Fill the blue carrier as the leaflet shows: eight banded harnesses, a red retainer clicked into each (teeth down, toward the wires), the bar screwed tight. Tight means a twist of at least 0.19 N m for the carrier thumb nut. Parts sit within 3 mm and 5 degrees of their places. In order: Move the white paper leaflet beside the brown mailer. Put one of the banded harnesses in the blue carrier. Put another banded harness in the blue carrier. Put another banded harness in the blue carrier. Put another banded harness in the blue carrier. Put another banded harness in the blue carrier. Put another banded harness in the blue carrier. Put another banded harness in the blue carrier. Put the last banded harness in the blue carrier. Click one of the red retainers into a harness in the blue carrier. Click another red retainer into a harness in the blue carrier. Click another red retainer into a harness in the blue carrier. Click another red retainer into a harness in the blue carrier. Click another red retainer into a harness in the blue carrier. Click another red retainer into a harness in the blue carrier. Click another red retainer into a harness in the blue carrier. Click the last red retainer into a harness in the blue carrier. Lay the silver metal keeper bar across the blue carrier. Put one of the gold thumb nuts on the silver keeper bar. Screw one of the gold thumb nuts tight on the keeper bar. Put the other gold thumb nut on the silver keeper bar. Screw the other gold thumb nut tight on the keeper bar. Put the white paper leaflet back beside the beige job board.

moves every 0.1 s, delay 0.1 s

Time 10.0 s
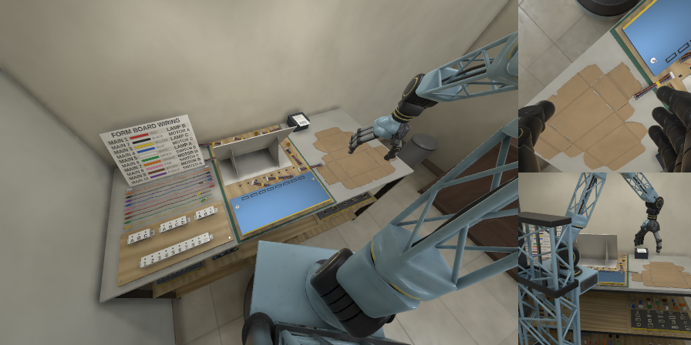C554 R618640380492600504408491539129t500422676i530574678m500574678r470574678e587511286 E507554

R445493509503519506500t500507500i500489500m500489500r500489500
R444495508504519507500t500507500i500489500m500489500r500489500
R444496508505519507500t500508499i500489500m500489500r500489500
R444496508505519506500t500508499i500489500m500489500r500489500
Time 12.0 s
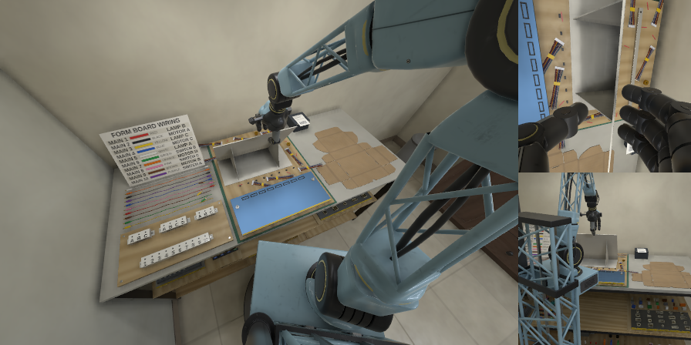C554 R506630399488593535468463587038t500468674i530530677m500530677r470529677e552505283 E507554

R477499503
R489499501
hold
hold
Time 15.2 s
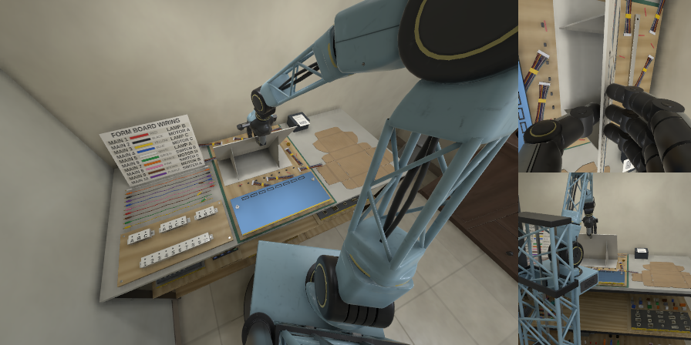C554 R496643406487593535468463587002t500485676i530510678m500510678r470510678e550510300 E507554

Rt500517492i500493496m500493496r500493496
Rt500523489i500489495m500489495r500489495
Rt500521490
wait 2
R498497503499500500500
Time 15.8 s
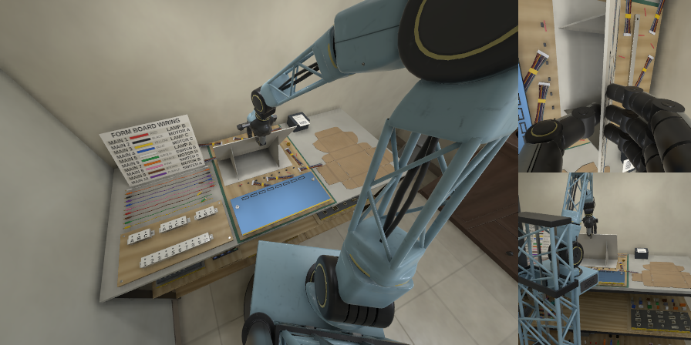C554 R496643406487593535468462587000t500488675i530510677m500509677r470509677e550510300 E507554

R497494508498500499500
R494491517497500499500
R492488523496500498500
R489487529495500498500
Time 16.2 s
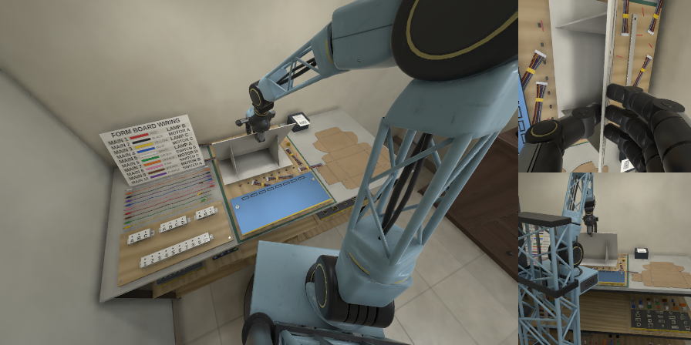C554 R494641410488594533468465588000t500488674i530510677m500509677r470509677e550511302 E507554

R488487531494500498500
R488489531494500498500
R490491528495500498500
R493493519497500499500
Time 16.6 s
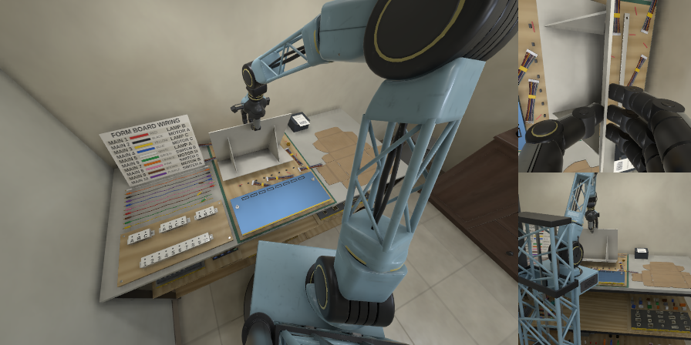C554 R490636422491596525467474591000t500489674i530510677m500510677r470509677e549517314 E507554

R496492509498500500500
R500490499
R503485495
R508478495
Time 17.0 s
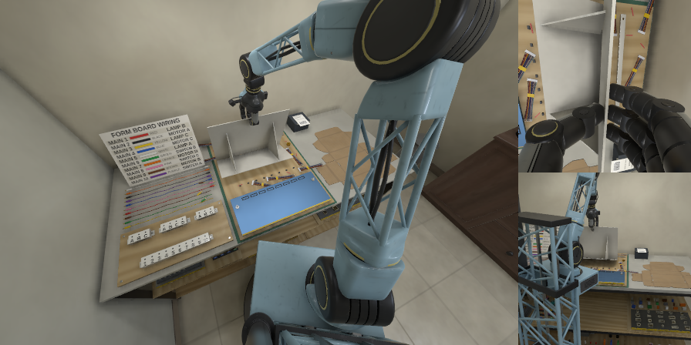C554 R488633425492597522467476591000t500489674i530510677m500510677r470510677e549520319 E507554

R515472498
R532478500
R549489501
R560497502
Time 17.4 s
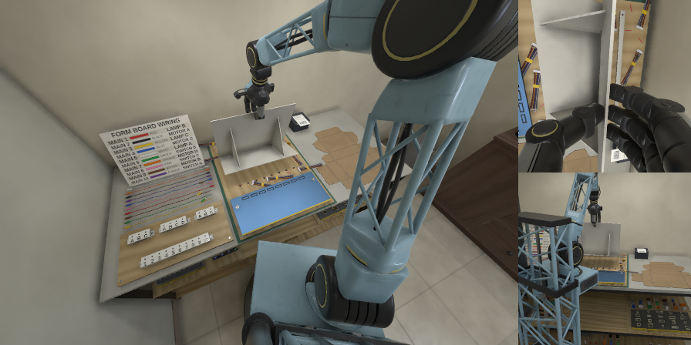C554 R497625424492597523467476591000t500489674i530510677m500510677r470510677e552516313 E507554

R561498502e524495489
R559499502e523497490
R560499502500499499500e521497490
R560499502t500518491i500488495m500488495r500489495
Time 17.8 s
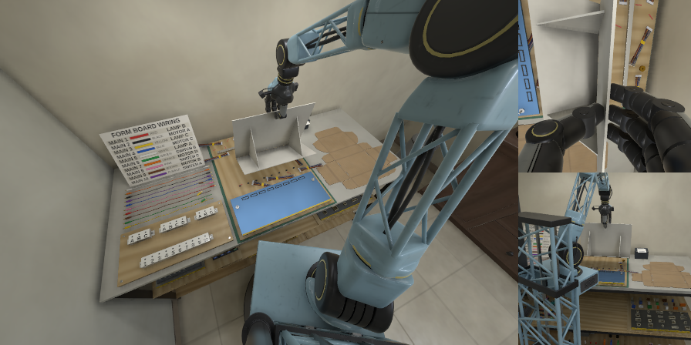C554 R521624425491597523467476591000t500489674i530510677m500510677r470510677e560514308 E507554

R559499501
R560500502
R560500502
R560499502
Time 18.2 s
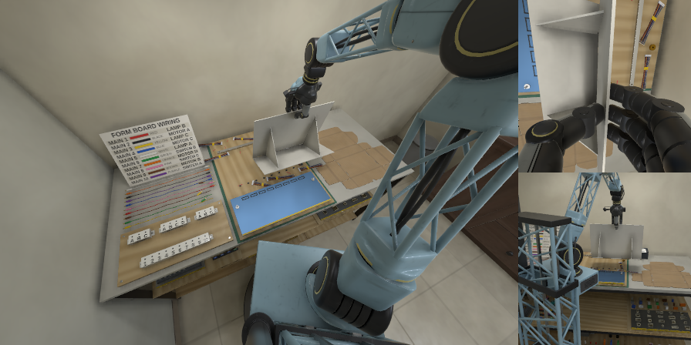C554 R545625426492597523466476591000t500489674i530509677m500510677r470510677e568513304 E507554

R559499502
R559499502
R560499502
R560499501e524506499
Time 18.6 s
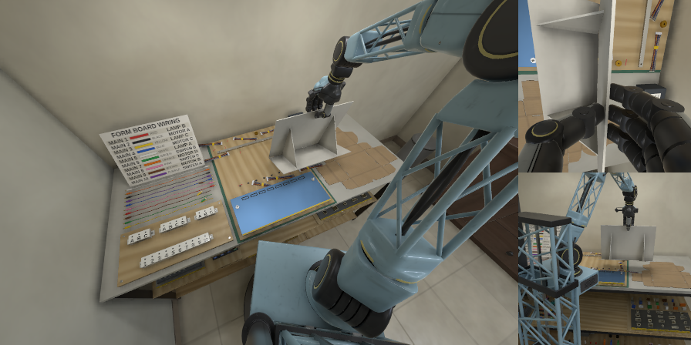C554 R569625426492597522466476591000t500489674i530509677m500510677r470510677e576514303 E507554

R560499501
R560500501
R559498502
R558499502500499499500
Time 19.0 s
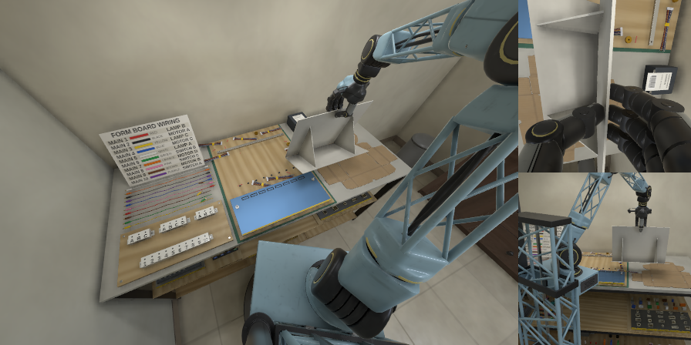C554 R593624427491597522466476591000t500489674i530509677m500510677r470510677e585517303 E507554

R559499502
R560499502
R560499502500500500500
R560499502
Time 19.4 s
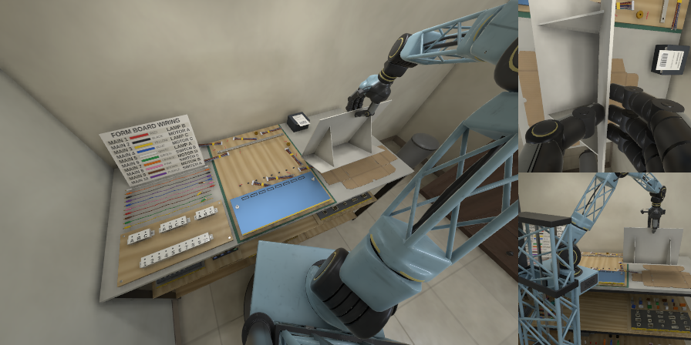C554 R617624427492597522465476590000t500489674i530509677m500510677r470510677e594521304 E507554

R560500502
R560499501
R558500501
R551508501e528520506
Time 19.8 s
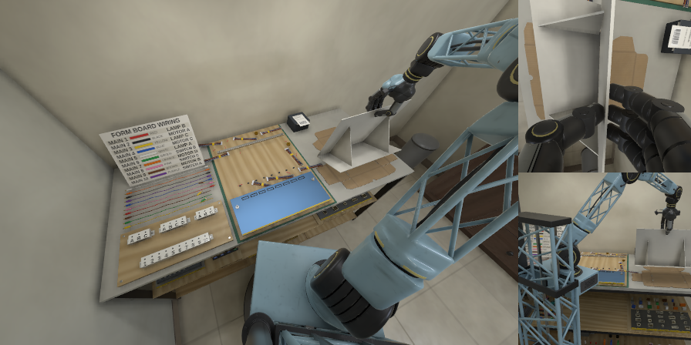C554 R641624428491597522465476590000t500489674i530509677m500510677r470510677e605528307 E507554

R540518501
R523522501
R509519501
R500515500
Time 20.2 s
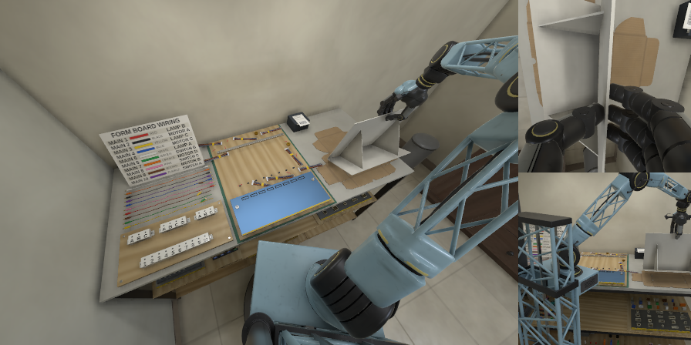C554 R655631428491597522465476591000t500489674i530509677m500510677r470510677e615535310 E507554

R499513499
R501510495501500500500
R503506490502500500500
R507504482503500501500
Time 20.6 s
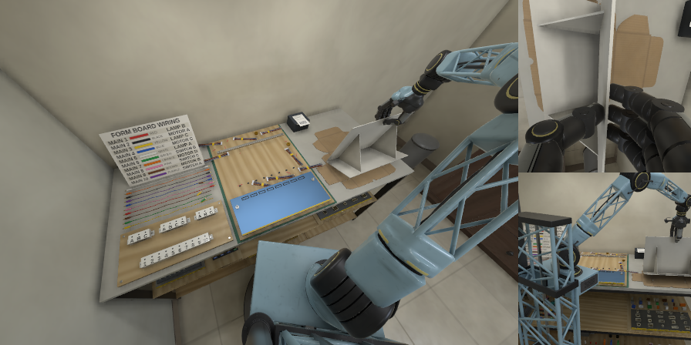C554 R656637427491597523465476590000t500489674i530509677m500510677r470510677e616536310 E507554

R510506475504500502500
R512509470505500502500
R512510468506500502500
R511512470505500502500
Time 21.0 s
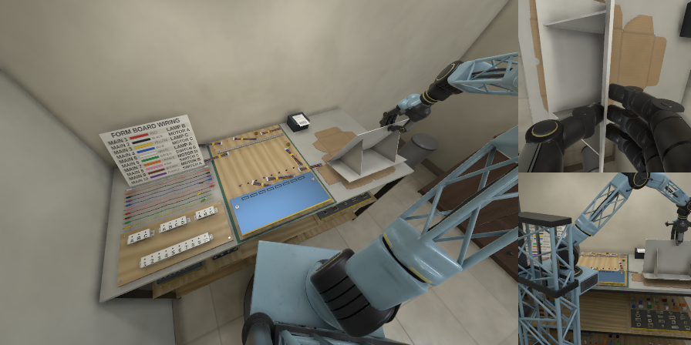C554 R659640417490595529465469589000t500489674i530510677m500510677r470510677e618533302 E507554

R511513473504499502500
R508511481503499502500
R505508487502500501500
R502505495
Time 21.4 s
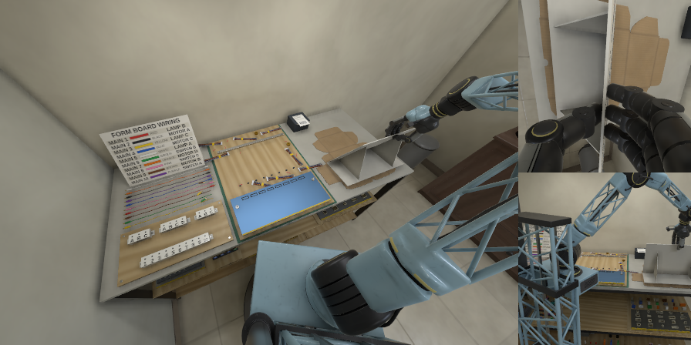C554 R663644408487593534466463586000t500489675i530510677m500509677r470509677e622531292 E507554

hold
hold
R500500500500500500500
hold
hold
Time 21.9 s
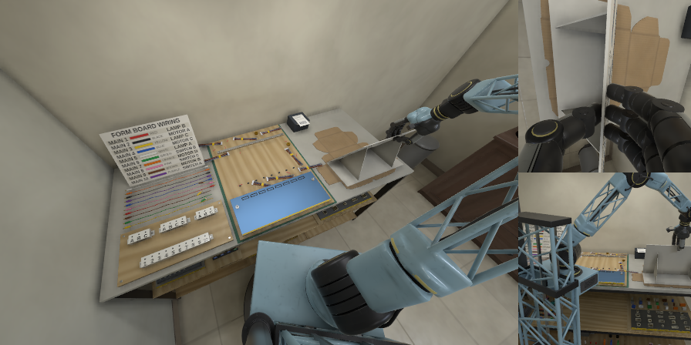C554 R664644407486593535466462586000t500489675i530509677m500509677r470509677e623531290 E507554

hold
Rt500515493i500490496m500490496r500490496
Rt500506497i500496498m500496498r500496498
Rt500499500i500501500m500501500r500501500
hold
Ri500501500m500501500r500501500
Rt500500499i500501500m500501500r500501500
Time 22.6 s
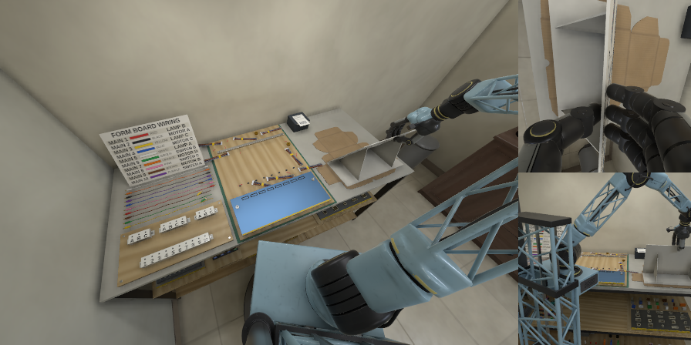C554 R664644406487593535466462586001t500486675i530511678m500511678r470511677e623531290 E507554

Rt500498500i500502500m500503500r500503500
Rt500494500i500507500m500507500r500506500
Rt500488500i500510500m500510500r500510500
Rt500484500i500512500m500512500r500512500
Rt500481500i500512501m500512501r500513501
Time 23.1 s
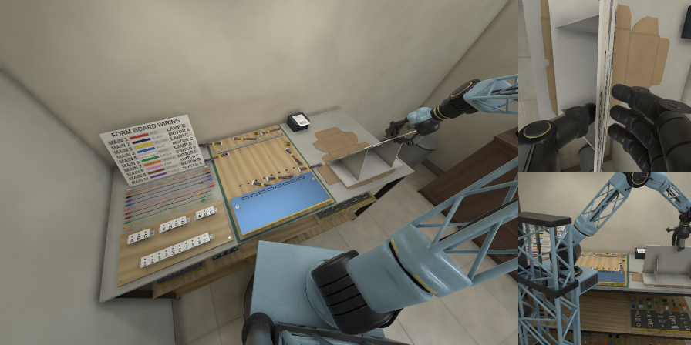C554 R664644407487593535466462586018t500478675i530519677m500519677r470519677e622531290 E507554

Rt500482500i500512501m500512501r500512501
Rt500492500i500509500m500509500r500509500
R500500500t500499500r500505500
Rt500503500
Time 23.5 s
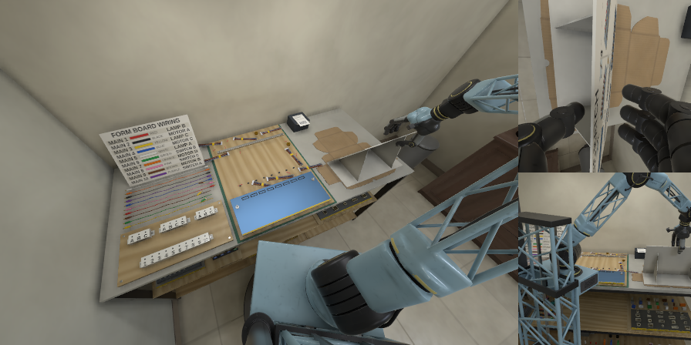C554 R664644407487593535466462586048t500461675i530532678m500532678r470532678e622531290 E507554

Ri500501500m500501500
hold
hold
R499501501
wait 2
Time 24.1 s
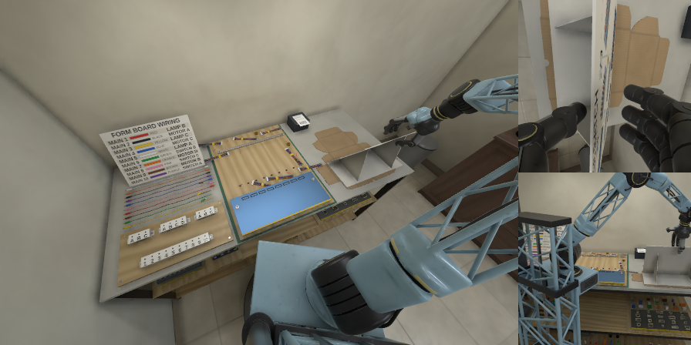C554 R664645407487593535466462586046t500464675i530533678m500533678r470533678e623531290 E507554

R500498499
R501494498
R502488496
R503483494
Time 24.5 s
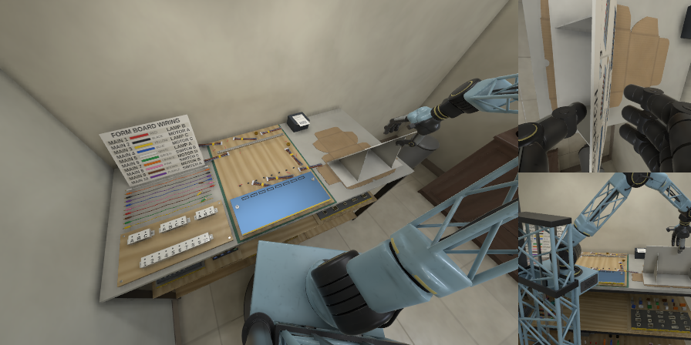C554 R664643406487593535466462586046t500464675i530533678m500533678r470533678e622531290 E507554

R503477491
R503473489
R504473490
R503477491
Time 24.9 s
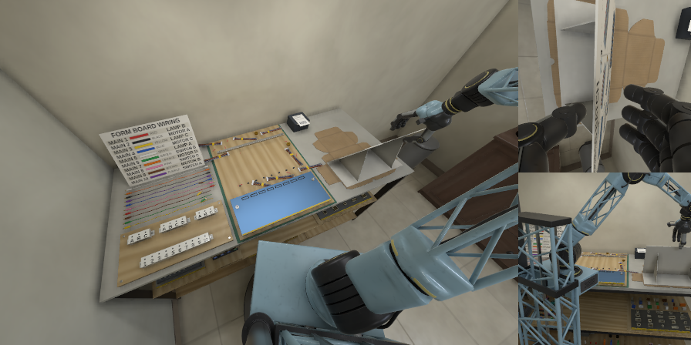C554 R665634403487593535466462586046t500464675i530533678m500533678r470533678e619527286 E507554

R502484494
R501489496
R501494498
hold
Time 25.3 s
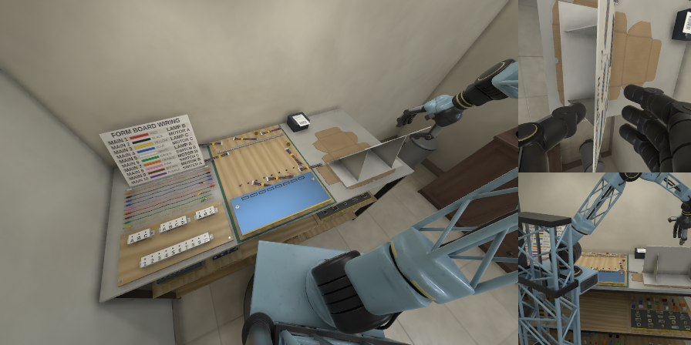C554 R666627400487593535466462586046t500464675i530533678m500533678r470533678e617525284 E507554

hold
hold
Rt500499501i500503501m500502501r500503501
Rt500488505i500522504m500513504r500520503
Rt500468506i500554500m500533505r500549501
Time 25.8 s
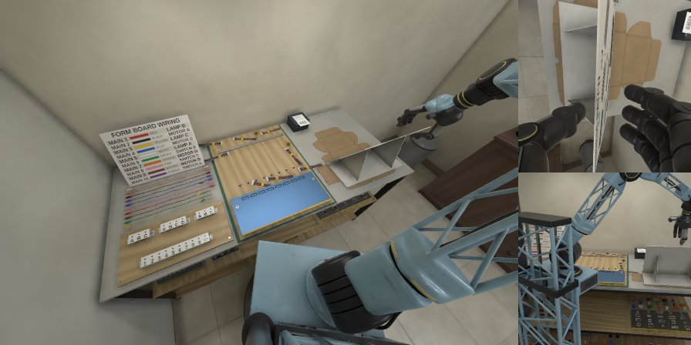C554 R666627400487593535466462586049t500463676i530535679m500535679r470535679e617525283 E507554

Rt500455502i500571488m500545501r500567491
Rt500455496i500563477m500541496r500567477
Rt500472495i500531484m500525495
Rt500486495i500516489r500520486
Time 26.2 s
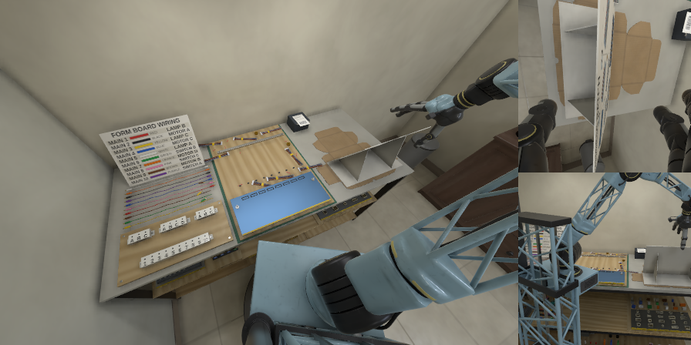C554 R666627400487593535466462586144t500416680i530612667m500583680r470611667e617525283 E507554

Ri500509493r500508493
Rt500497498i500507494m500502499
R497500499499500500500t500501499m500498499
R491500496498501499500t500505500m500494500
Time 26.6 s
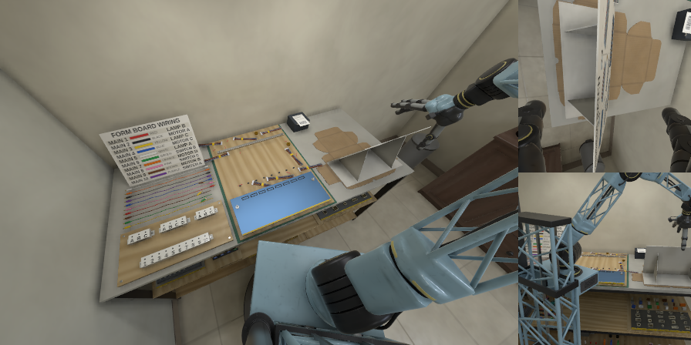C554 R666627400487593535466462586152t500408676i530623658m500590678r470624657e617525283 E507554

R482499492497502499500t500508500m500492500
R469498486496503498500t500510500m500491500
R459498480495503498500t500510499m500490499
R452499476494503498500t500508499m500490499
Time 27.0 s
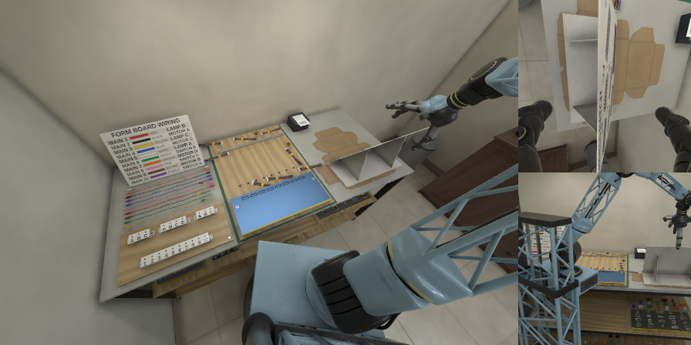C554 R657627396489594532468467589137t500419677i530624657m500579678r470624657e610521282 E507554

R449499475494503498500t500507500m500490500
R448499475494504498500t500506500m500490500
R446500476493504499500t500507499m500489500
R445501478493504499500t500507499m500489500
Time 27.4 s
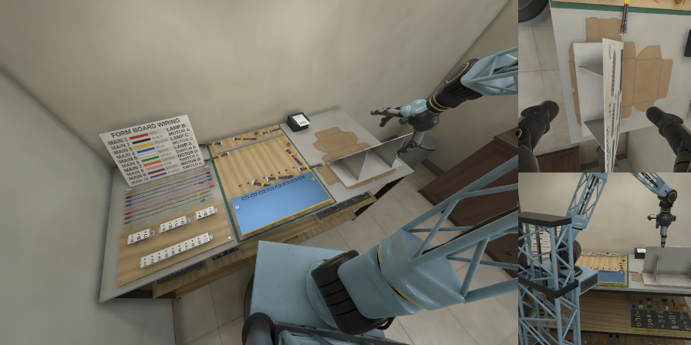C554 R637627386494597525472474593115t500427676i530624657m500566678r470624657e593511278 E507554

R446505481493503499500t500508499m500489500
R445508484493503499500t500508500m500489500
R444511488493503499500t500509500m500489500
R444515493493504499500t500509500m500489500
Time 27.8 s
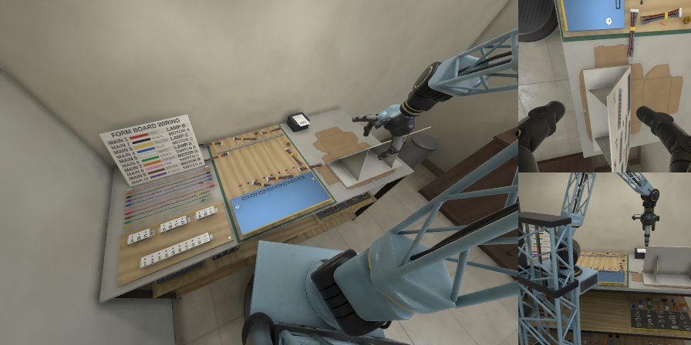C554 R615629379497599516477483596093t500436676i530624657m500552678r470624657e577506274 E507554

R445519497494504499500t500509500m500489500
R447523500494504499500t500509500m500488500
R449526502494503500500t500509500m500488500e505504516
R450530505494503500500t500510500m500488500
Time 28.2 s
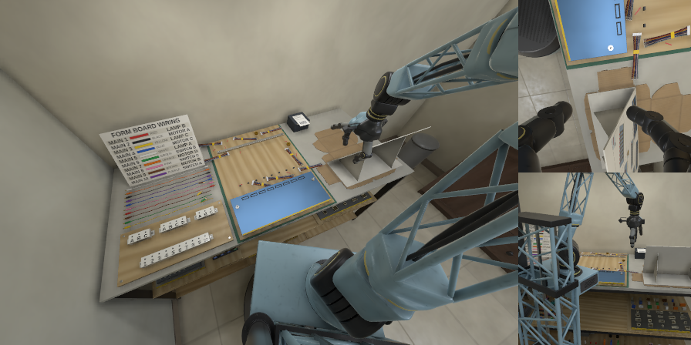C554 R593637378500600508482492598069t500446676i530624657m500538678r470624657e571505276 E507554

R453532507495503500500t500511500m500489500
R453534508495503500500t500512500m500489500
R453535507496502500500t500512500m500489500
R455536507497502500500t500512500m500489500
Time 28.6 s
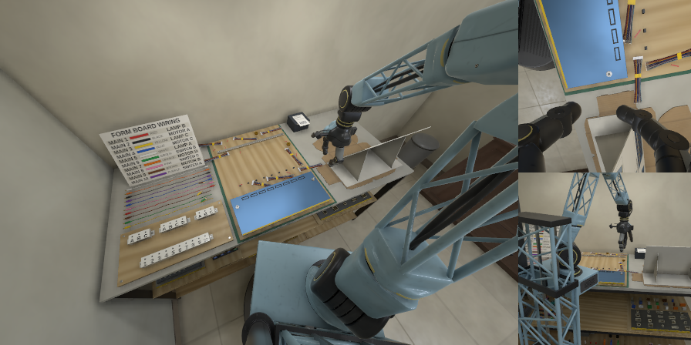C554 R574650380500600500487500599043t500458676i530624657m500524678r470624657e574508287 E507554

R455535507t500512500m500495500
R455535508t500512500m500495500
R455536508t500512500
R455536507t500512500
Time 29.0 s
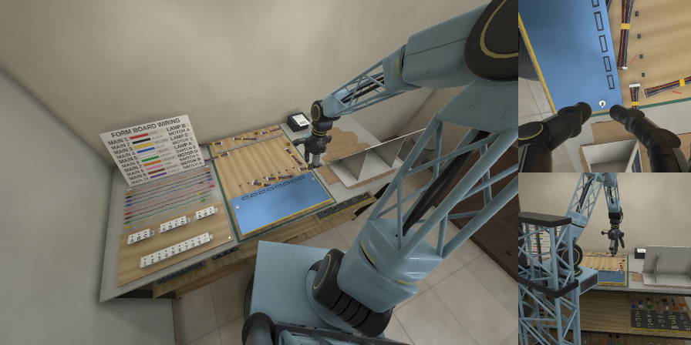C554 R556665384500600498488502599021t500472676i530624657m500516678r470624657e575514302 E507554

R455536507t500503499i500499501m500493498r500499501e490518538
R455535507t500501500i500501500m500499500r500501500e487519538
R456535507t500502500m500501500e484520537
R459532507t500504501
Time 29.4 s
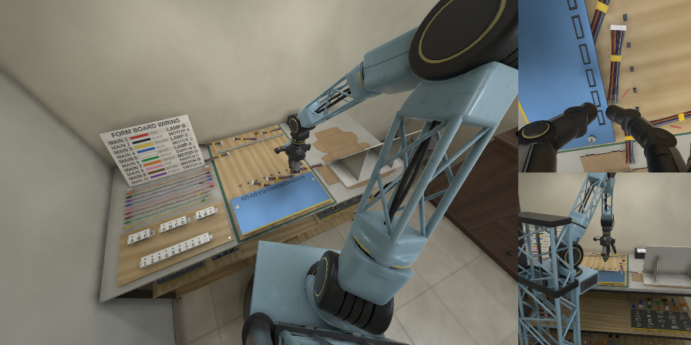C554 R538680387500600498488502599010t500478676i530625656m500512677r470625657e571521318 E507554

R465527506t500504500
R475519504t500506497i500497502m500490496r500496503
R485512502t500502500i500499500m500501500r500499501
R494505501
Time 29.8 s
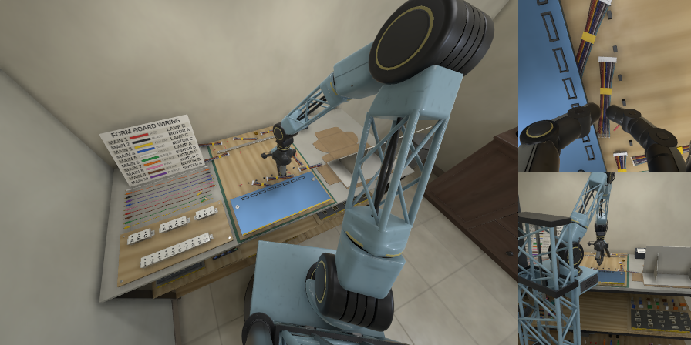C554 R525690389501600498488502599002t500484675i530623658m500509676r470623658e563528330 E507554

hold
Rm500502501
Ri500500501
Ri500500501
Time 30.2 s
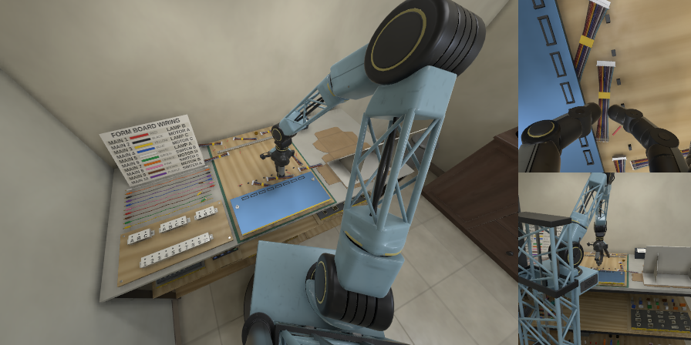C554 R524690389500600499488501599008t500483676i530624656m500514678r470624657e562529331 E507554

Ri500500501
hold
hold
Ri500501499
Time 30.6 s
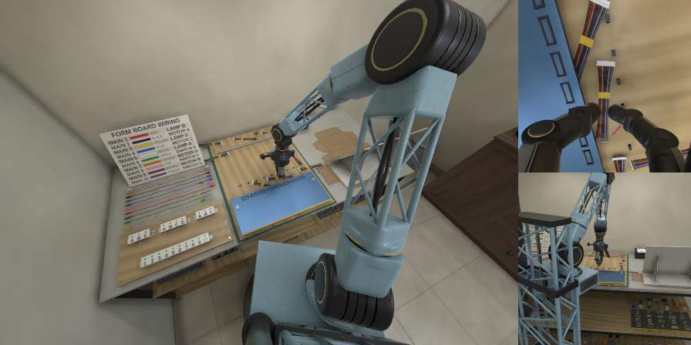C554 R524690389500600499488501599008t500483676i530623658m500515678r470624657e562529331 E507554

Ri500502498
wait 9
R499504500
R498509500
R497516501
R497520501
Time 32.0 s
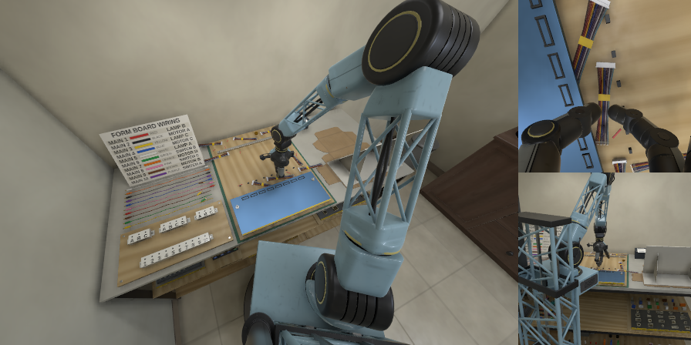C554 R524693389500600499488501599008t500483676i530623659m500515678r470624657e562530332 E507554

R497518501
R498513501
hold
hold
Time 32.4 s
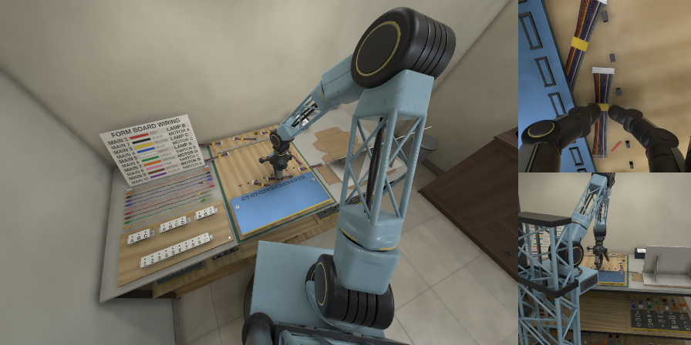C554 R523699390500600498488502599008t500483676i530623659m500514678r470624657e560534337 E507554

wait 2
R500500500
R500501500
hold
R500501500
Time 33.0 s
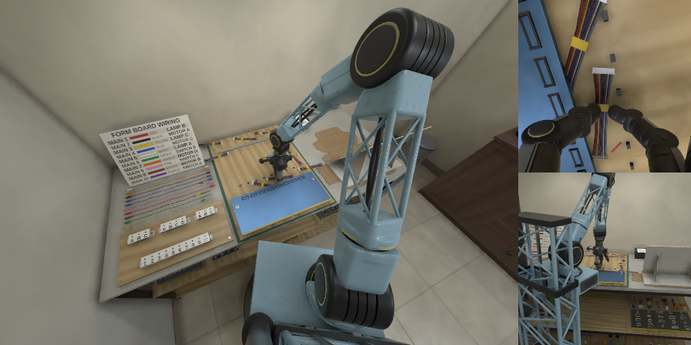C554 R523699390500600499488501599008t500483676i530623659m500514678r470624657e560534337 E507554

R500501500
hold
R500501500
R500501500
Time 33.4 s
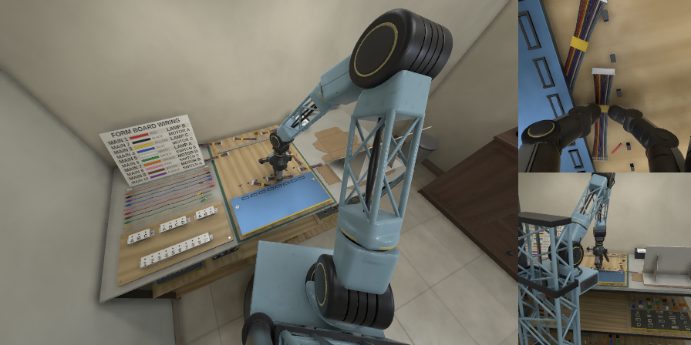C554 R523700390500600499488501599008t500483676i530623659m500514678r470624657e559534338 E507554

hold
R500501500
R500501500
hold
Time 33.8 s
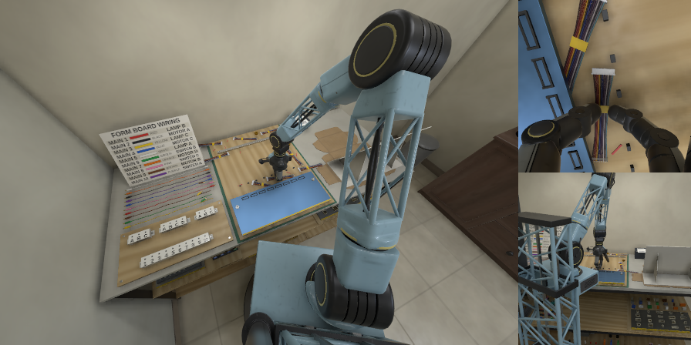C554 R523700390500600499488501599008t500483676i530623659m500514678r470624657e559534338 E507554

R500501500
R501501500
R500500500
hold
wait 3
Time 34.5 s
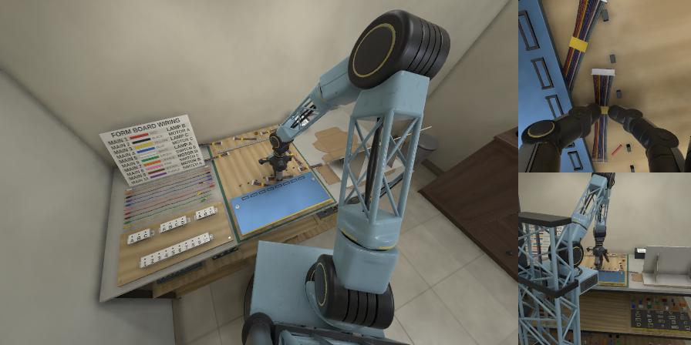C554 R523701390500600499488501599008t500483676i530623659m500514678r470624657e559534338 E507554

hold
hold
R501500500
R501500500499499500500
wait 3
Rt500502500i500502498m500498500
Rt500505500m500495500
